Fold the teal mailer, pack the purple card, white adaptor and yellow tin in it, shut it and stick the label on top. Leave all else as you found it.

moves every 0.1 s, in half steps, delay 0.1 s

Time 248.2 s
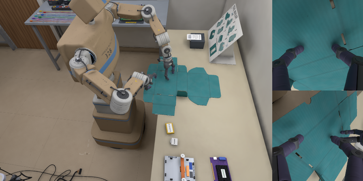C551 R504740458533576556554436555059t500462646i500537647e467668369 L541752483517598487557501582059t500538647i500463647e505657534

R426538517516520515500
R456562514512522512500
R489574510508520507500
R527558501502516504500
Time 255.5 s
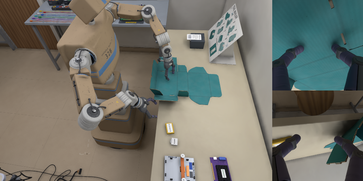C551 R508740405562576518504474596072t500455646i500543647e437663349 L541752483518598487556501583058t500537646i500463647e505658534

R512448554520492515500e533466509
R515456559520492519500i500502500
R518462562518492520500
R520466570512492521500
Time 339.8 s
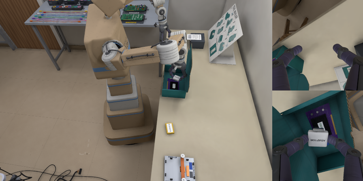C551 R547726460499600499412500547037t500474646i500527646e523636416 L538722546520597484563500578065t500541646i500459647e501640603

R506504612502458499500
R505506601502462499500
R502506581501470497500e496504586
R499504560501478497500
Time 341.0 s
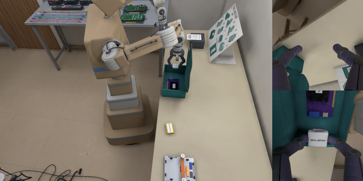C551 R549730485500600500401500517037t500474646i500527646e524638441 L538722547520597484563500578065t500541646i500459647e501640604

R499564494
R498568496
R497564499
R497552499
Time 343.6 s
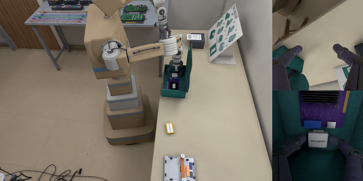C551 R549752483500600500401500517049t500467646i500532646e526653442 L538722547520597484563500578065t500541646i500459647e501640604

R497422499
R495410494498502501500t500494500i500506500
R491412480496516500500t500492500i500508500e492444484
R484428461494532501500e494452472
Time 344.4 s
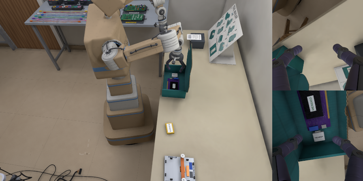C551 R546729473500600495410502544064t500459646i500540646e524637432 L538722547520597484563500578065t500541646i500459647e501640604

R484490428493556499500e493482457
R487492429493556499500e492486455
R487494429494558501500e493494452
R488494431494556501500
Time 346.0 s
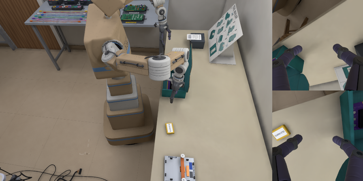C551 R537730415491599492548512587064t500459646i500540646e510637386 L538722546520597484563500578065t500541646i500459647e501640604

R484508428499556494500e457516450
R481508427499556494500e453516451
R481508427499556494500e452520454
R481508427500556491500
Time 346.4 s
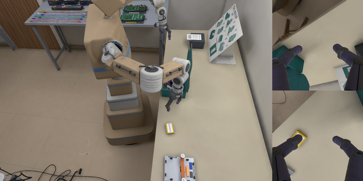C551 R534732398493600496581508557064t500459646i500540646e497642372 L538722546520597484563500578065t500541646i500459647e501640604

R479508426502556490500
R478506424502554490500
R479504432503548492500
R481502445501542493500
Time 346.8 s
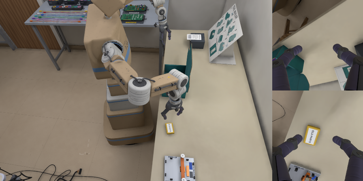C551 R530734384497600499596503527064t500459646i500540646e487647364 L538722546520597484563500578065t500541646i500459647e501640604

R488500470500524496500
hold
hold
hold
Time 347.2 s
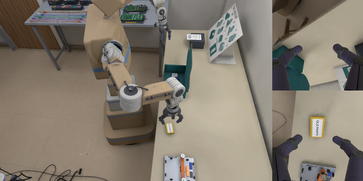C551 R528735376500600500600500507064t500459646i500540646e480651361 L538722546520597484563500578065t500541646i500459647e501640604

hold
hold
hold
R499494503
hold
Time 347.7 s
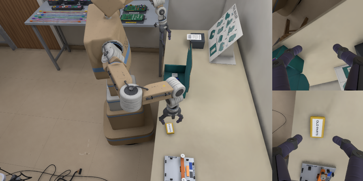C551 R528735377500600500600500508064t500459646i500540646e480651361 L538722546520597484563500578065t500541646i500459647e501640604

hold
hold
R495516504t500502500i500497500
R495538504t500506499i500491499
R495554503t500502500i500497500
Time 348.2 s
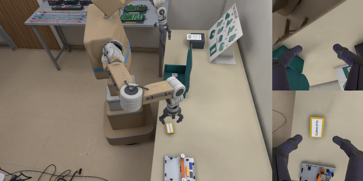C551 R528736377500600500600500508064t500460646i500540646e480651361 L538722546520597484563500578065t500541646i500459647e501640604

R495556503499502498500t500507500i500491499
R495550503t500500501i500502501e512522503
R496538502e509520500
R496528502e508516503
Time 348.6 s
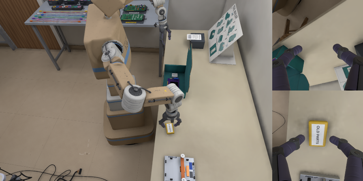C551 R528749377500600500600500507052t500465646i500533646e483655361 L538722546520597484563500578065t500541646i500459647e501640604

R498520501i500502500e508510503
R498510501e507506501
hold
hold
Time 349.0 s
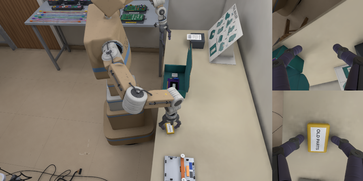C551 R528753377500600500600500507057t500463646i500536647e483657362 L538722546520597484563500578065t500541646i500459647e501640604

Rt500505500i500495500
hold
Rt500505500i500495500
Rt500505500i500495500
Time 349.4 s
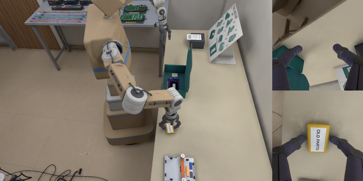C551 R528753377501600500600499507049t500467646i500533647e483657362 L538722546520597484563500578065t500541646i500459647e501640604

Rt500506500i500495500
Rt500506500i500495500
Rt500501499i500498499
Rt500505498i500491498
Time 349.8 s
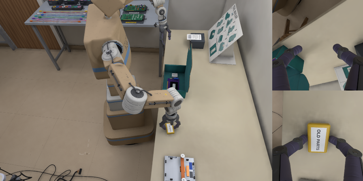C551 R528753377501600500600499507042t500472647i500530647e483657362 L538722546520597484563500578065t500541646i500459647e501640604

Rt500509497i500485496
Rt500512497i500482495
hold
hold
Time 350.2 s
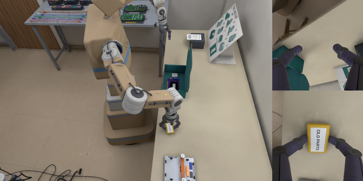C551 R528753377501600500600499507040t500472646i500529646e483657362 L538722546520597484563500578065t500541646i500459647e501640604

R497472504
R498446505500498500500
R502424514500494500500
R513420532500488500500
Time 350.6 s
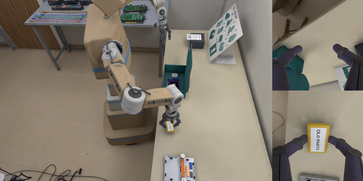C551 R528744378501600500600499509040t500472646i500529646e481655361 L538722546520597484563500578065t500541646i500459647e501640604

R527438567500472500500
R538464599500456500500
R537476617501448502500e587466554
R534472621500446500500e584456562
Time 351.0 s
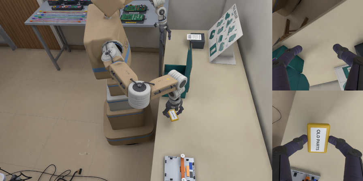C551 R535736395501600500594499534040t500472646i500529646e493649367 L538722546520597484563500578065t500541646i500459647e501640604

R527464620500442500500e578456567
R521462620500440500500e571458573
R514466619500442500500e565462578
R512470620500442500500e561458588
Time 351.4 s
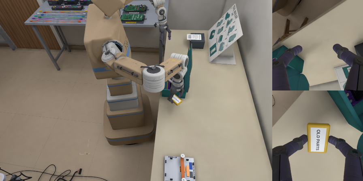C551 R540730416501600500576500565040t500472646i500529646e504643377 L538722546520597484563500578065t500541646i500459647e501640603

R510476621500442500500e556460595
R509482617500442500500e549472596
R507492614501444502500e545488596
R505500606501448502500e538498590
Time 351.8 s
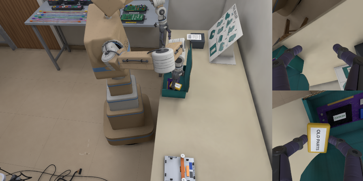C551 R543726443500600499539501592040t500472646i500529646e518634401 L538722546520597484563500578065t500541646i500459647e501640603

R505506586502458499500e527502576
R502506565502468499500
R500504538502482499500
hold
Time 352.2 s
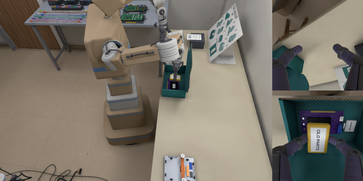C551 R543728457500600499517501599040t500472646i500529646e521634412 L538722547520597484563500578065t500541646i500459647e501640603

hold
hold
hold
hold
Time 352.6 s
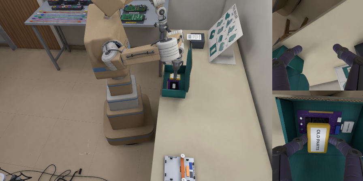C551 R544728457500600500516500599040t500472646i500529646e522635413 L538722546520597484563500578065t500541646i500459647e501640604

R498498496
hold
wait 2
R496512497
R495528498
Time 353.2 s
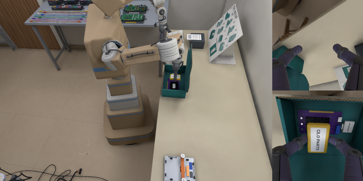C551 R544728457500600500516500599040t500472646i500529646e522635413 L538722546520597484563500578065t500541646i500459647e501640604

R495546498
R496554500
R496556497
R497552499
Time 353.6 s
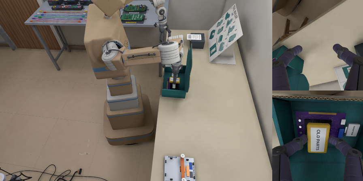C551 R543736457500600500517500599040t500472646i500529646e524640413 L538722546520597484563500578065t500541646i500459647e501640604

R497538499
R498528501
R497520499
R497514499t500509498i500487497
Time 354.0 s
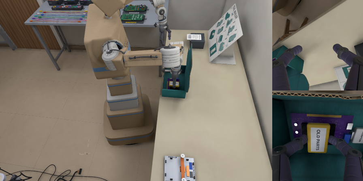C551 R543746456500600500516500599040t500472646i500529646e525647414 L538722546520597484563500578065t500541646i500459647e501640604

R497506499t500503499i500496499
Rt500499500i500501500
Rt500497500i500503500
Rt500495500i500505500
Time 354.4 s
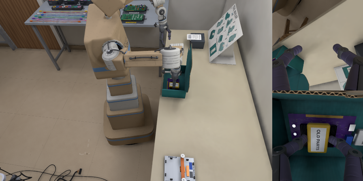C551 R543748456500600500516500599043t500471646i500530646e525648415 L538722546520597484563500578065t500541646i500459647e501640604

Ri500504500
Rt500497500i500502500
Rt500498500i500501500
hold
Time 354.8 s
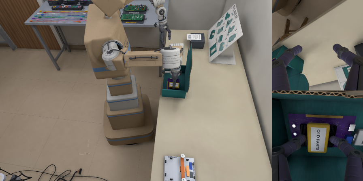C551 R543748456500600500516500599052t500466646i500534646e525648415 L538722546520597484563500578065t500541646i500459647e501640604

hold
R497480499
R497458499e496472500
R498438501e492456497
R497428504500498500500e489452496
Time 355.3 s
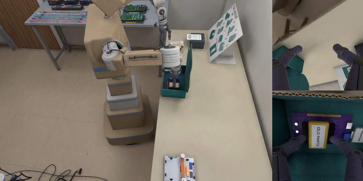C551 R543741456500600500516500599052t500466646i500534646e524643414 L538722546520597484563500578065t500541646i500459647e501640604

R500422515504492494500e487452495
R504426531507482488500
R507440548513474481500
R507454557516470477500
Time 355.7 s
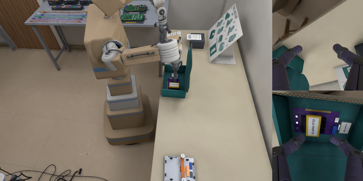C551 R544728461506600504508496600052t500466646i500534646e522636413 L538722546520597484563500578065t500541646i500459647e501640604

R507466552514472478500
R504472542511478482500
R502482523507488488500
R499492507
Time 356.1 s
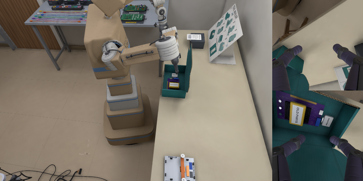C551 R546722471519597515489487598052t500466646i500534646e521632412 L538722547520597484563500578065t500541646i500459647e501640603

R498498501
hold
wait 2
B498498496
B492494483
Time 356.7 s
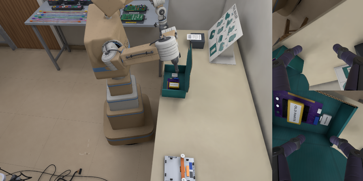C551 R546722471520597516489486598052t500466646i500534646e520632412 L538722546520597484563500578065t500541646i500459647e501640603

B484488464
B477483447
B473480438
B472480434
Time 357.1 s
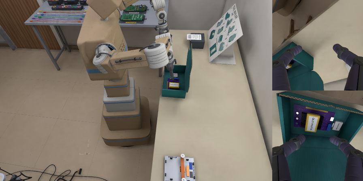C551 R534722450522597513502486599052t500466646i500534646e500632395 L536722526518597481573500569065t500541646i500459647e506639587

B474481440
B480485454
B488491472
hold
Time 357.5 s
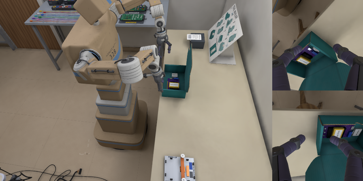C551 R518722431523597510515486598052t500466646i500534646e478632381 L531722505515597479581499558065t500541646i500459647e510640571

hold
hold
hold
hold
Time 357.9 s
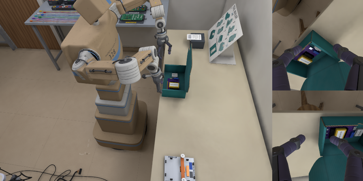C551 R519722431523597510516486598052t500466646i500534646e478632381 L531722506515597479582500558065t500541646i500459647e510640570

R513482499506484495500t500510500i500489500 L507506497486492507500t500489500i500511500
R532468498512468492500t500512500i500488500 L522516494469486514500t500488500i500512500
R545458497517458490500t500512500i500488500 L529522495460482519500t500488500i500512500
R547454498518454487500t500502500i500497500 L529520495458482519500t500498499i500503499
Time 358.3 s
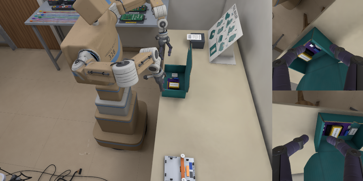C551 R523718431524595518501481598034t500475646i500525647e476632378 L534724504510594467577513562047t500531646i500468647e510644575

R547452496519452484500t500505499i500492498 L526520494459482517500t500494499i500509498
R547452496520450482500t500501500i500498500 L525520493458482515500t500498500i500503500
R547454496521452479500t500506499i500492498 L525522493457482516500t500493499i500509498
R545456497520452477500t500501500i500500501 L525522493457482518500t500499501i500501501
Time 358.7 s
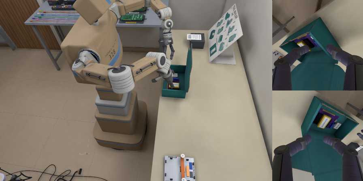C551 R534707431524587542462469587023t500480646i500519646e471634370 L540729502505580440564544563034t500526646i500475646e506659588

R545456497519454475500t500505499i500493498 L526522494458482515500t500496499i500506499
R545456497519454475500t500501500i500499500 L524520495462482513500t500501501i500499501
R545456497520456473500t500505499i500493498 L514514498475488507500i500499501
R542456496521456470500t500498501i500504502 L504504498488494503500
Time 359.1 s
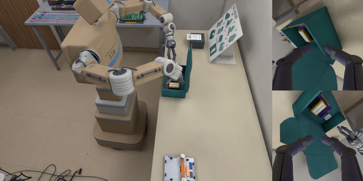C551 R544698431521576561431467565015t500483645i500515645e473636371 L545733501505563423552564556031t500524646i500477646e502670592

R540456495521458468500
R542456496520460467500i500505502 Li500499500
R541456498519462465500
R539458499518464463500
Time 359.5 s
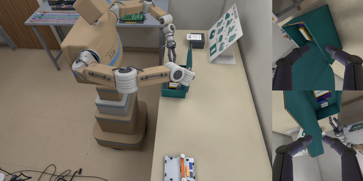C551 R553690430517562577410478538021t500481646i500518647e478640376 L545733500506562422551565556033t500525646i500476647e502670592

R537458498518466463500
R531462496516470464500
R517476499511482477500
R501490502505494491500
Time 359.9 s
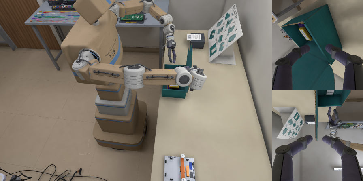C551 R560683430513551585401497517021t500481646i500518647e484646386 L546733500506562422551565556033t500525646i500476647e502670592

hold
hold
hold
R496498500
L499498498
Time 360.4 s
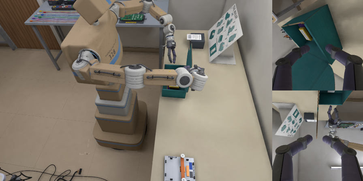C551 R560682430513550586401498516021t500481646i500518647e484646385 L545733500506562422552565556033t500525646i500476647e502670592

L498498496
hold
hold
L497496499
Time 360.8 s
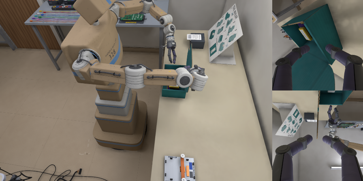C551 R560682430513550586401498517021t500481646i500518647e485646386 L546733500506562422551565556033t500525646i500476647e502670592

hold
R494500505 L497502499
R496506515 L498512501
R497512526 L499520503
R498518534 L499524503
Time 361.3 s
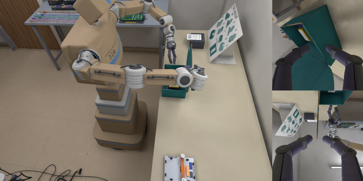C551 R560684433513550586401498516021t500481646i500518647e485647386 L546736500505562422552565556033t500525646i500476647e502671591

R498518534 L498522501
R497514530 L498514501
R496508520t500505500i500495500 L498506501
hold
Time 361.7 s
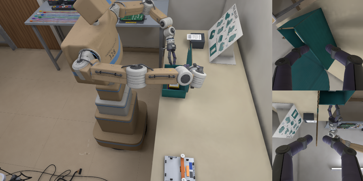C551 R561687438513550586401498516021t500481646i500518647e485648387 L546739500506562422552565556034t500525646i500474647e502673591

Rt500505500i500495500
Rt500505500i500495500 Li500503500
Rt500505500i500495500
Rt500505500i500495500 Li500504500
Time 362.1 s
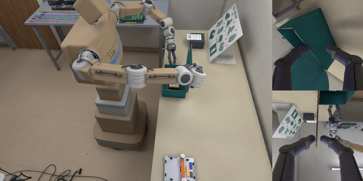C551 R561688439513550586401498517006t500489646i500512647e486648388 L546739501506562422552565555035t500525646i500473647e502673591

Rt500505500i500494500
Rt500505500i500494500
R494496501499500494500t500503499i500495498 Li500505500
R492498502497500484500t500508496i500487493 Li500505499
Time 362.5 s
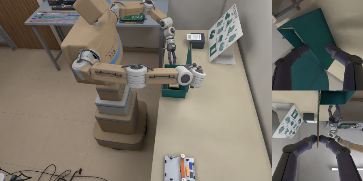C551 R561688439514550586401499517000t500492647i500508648e485648387 L546739501506562422552565555035t500525646i500474647e502673591

R490498502495500471500t500514492i500478487
R487498501495500460500t500515492i500478487 Li500505499
R485498500492500455500t500516492i500477488 Li500505499
R485498500491500453500 Li500506499
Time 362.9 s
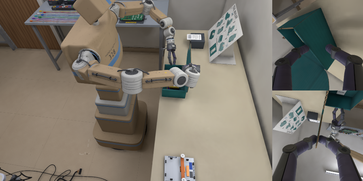C551 R560688439524549584403520516000t500493646i500507646e481646379 L546739500506562422552565555034t500525646i500474647e502673591

R483498501493500452500e469494457
R483500501493500452500
R478502501493500452500
R478504501493500452500 Li500506499
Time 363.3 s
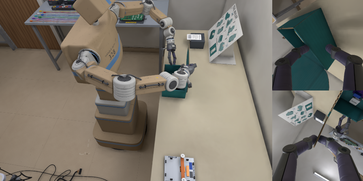C551 R558688439539543581415551514000t500492646i500507646e474644369 L546739500506562422552565555034t500525646i500475647e502673591

R477508502493500452500
R477510502491500453500
R475516503491500453500 Li500507499
R475522503491502453500
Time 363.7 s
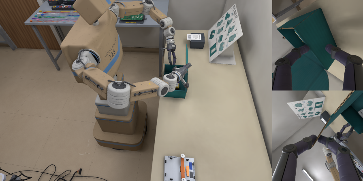C551 R553689440553530579439579510000t500491647i500507646e467648361 L546739500506562422552565555034t500525646i500475647e502673590

R477528502491502453500
R479530503491500453500t500519490i500479489
R481536502491500453500
R485538500491500453500
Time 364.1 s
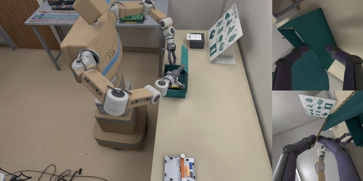C551 R549693441561515578469595506000t500491647i500505646e464656358 L546739500506562422552565555033t500525646i500475647e502673590

R489540501491500453500
R492538502491500453500
R496540500491500453500 L496502500
R500538500491500453500
